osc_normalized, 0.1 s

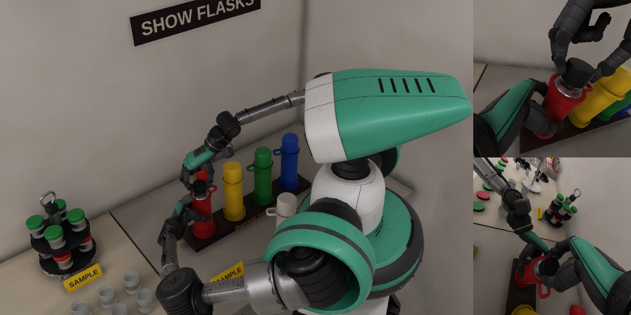R 466 -173 215, -1 0 -100, 84 55 -1, 34, tips 14 20 124, 24 69 126, 6 68 125, -10 42 56, -21 41 52. L 465 -173 105, -41 -71 -57, -87 50 0, 52, tips 15 -13 124, 23 -80 126, 7 -81 126, -10 -43 56, -22 -42 51. Base. Camera -81 758 1116, 33 -73 -60, -92 -38 -3

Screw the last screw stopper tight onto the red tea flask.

[0.002, -0.007, 0.000, 0.002, 0.000, -0.310, 0.60, 0.000, 0.000, 0.000, 0.000, 0.000, 0.000, 0.000, 0.000, 0.000, 0.000, 0.000, 0.000, 0.000, 0.000, 0.000, 0.000, 0.000, 0.000, 0.000, 0.000, 0.000, 0.22, 0.000, 0.000, 0.000, 0.000, 0.000, 0.000, 0.000, 0.000, 0.000, 0.000, 0.000, 0.000, 0.000, 0.000, 0.000, 0.000, 0.000, 0.000]
